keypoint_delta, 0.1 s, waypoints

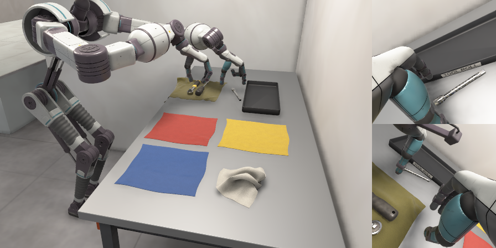R 54 454 1420, -1 100 0, 100 1 -9, 40, tips 21 28 153, 30 88 154, 6 88 154. L 251 512 1554, 0 100 -1, -100 0 -3, 67, tips 21 2 154, 21 -115 156, 8 -54 92. Base. Camera 1435, 0 44 90, 100 0 0

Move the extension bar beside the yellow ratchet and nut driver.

R500500500496500500505500500t500501500i500500500m500500500 L500502497509500499493500501t500494499i500502499m500500501 B500500500
